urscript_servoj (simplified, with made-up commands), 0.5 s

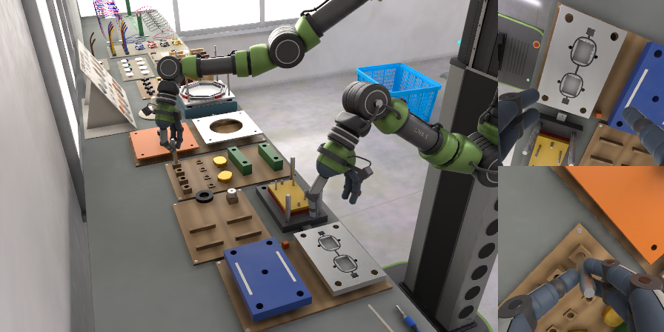R joints 19 46 40 33 -76 105, 716 -391 82, -7 -8 -99, -63 -77 11, 4, tips 0 -10 145, 12 11 146, -12 10 146. L joints -13 -2 127 -18 -88 -157, 467 164 166, 0 0 -100, 97 26 0, 87, tips 0 53 145, 12 -51 147, -12 -51 147. Torso joints 686. Base. Camera 884 830 737, -28 -81 -52, -94 34 -3
right: servoj([0.3283, 0.8102, 0.7027, 0.5692, -1.3184, 1.8410])
right: rq_move(248)
right: set_thumb([0.000, -0.010, 0.145])
right: set_index([0.012, 0.011, 0.146])
right: set_middle([-0.012, 0.010, 0.146])
left: servoj([-0.2289, -0.0420, 2.2210, -0.3058, -1.5425, -2.7441])
left: rq_move(79)
left: set_thumb([0.000, 0.053, 0.145])
left: set_index([0.012, -0.051, 0.147])
left: set_middle([-0.012, -0.051, 0.147])
set_torso([0.686])
set_base([0.000, 0.000, 0.0000])

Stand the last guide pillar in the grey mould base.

right: servoj([0.3288, 0.7901, 0.7999, 0.5602, -1.3834, 1.8827])
right: rq_move(255)
right: set_thumb([0.000, -0.002, 0.142])
right: set_index([0.012, 0.004, 0.143])
right: set_middle([-0.012, 0.004, 0.144])
left: rq_move(78)
left: set_middle([-0.012, -0.052, 0.147])
set_base([0.000, 0.000, -0.0001])
